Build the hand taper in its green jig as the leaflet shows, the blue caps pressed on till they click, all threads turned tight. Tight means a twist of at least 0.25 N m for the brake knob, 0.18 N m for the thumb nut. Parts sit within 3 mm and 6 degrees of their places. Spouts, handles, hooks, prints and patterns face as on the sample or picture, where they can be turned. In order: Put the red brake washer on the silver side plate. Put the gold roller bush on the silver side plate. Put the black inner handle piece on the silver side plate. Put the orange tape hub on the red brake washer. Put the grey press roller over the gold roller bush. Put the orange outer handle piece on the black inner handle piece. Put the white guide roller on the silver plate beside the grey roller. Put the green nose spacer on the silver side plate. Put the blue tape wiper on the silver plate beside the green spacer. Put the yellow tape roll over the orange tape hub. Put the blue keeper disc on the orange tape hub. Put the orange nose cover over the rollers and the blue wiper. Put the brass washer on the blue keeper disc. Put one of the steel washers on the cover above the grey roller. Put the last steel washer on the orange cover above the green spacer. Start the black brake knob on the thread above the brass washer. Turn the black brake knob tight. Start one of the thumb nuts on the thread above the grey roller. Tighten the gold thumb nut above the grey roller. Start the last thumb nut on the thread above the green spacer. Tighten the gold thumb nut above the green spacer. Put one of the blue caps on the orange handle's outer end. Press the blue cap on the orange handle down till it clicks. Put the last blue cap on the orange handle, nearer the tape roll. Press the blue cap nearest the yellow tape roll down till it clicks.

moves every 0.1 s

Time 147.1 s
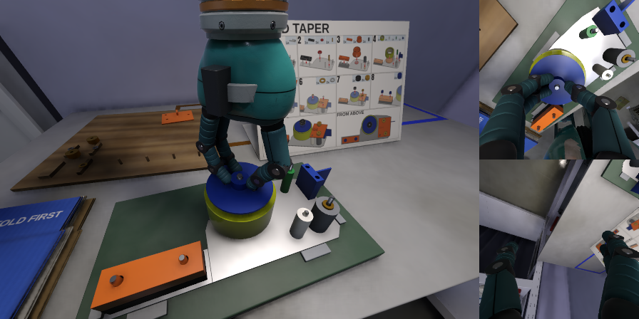C540 R581496251525594522433500574126t500425646i512574647m488574647e619441185 L500541288500600501584500446016t500516645i512484646m488482646e431482317 E528540

hold
Lt500490497i500508498m500508498
Lt500496499i500503499m500503499
Lt500501500i500499500m500499500
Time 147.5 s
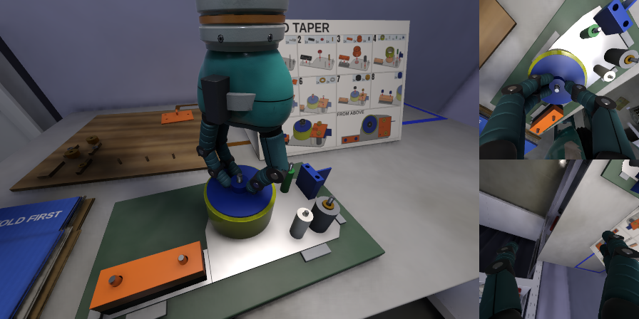C540 R581496251525594523433500574126t500425646i512574647m488574647e619441185 L500541288501600502584500446017t500517646i512483647m488482646e431482317 E528540

Lt500502500i500498500m500498500
Lt500503500i500497500m500497500
Lt500504500i500496500m500496500
hold
Lt500503500m500499500
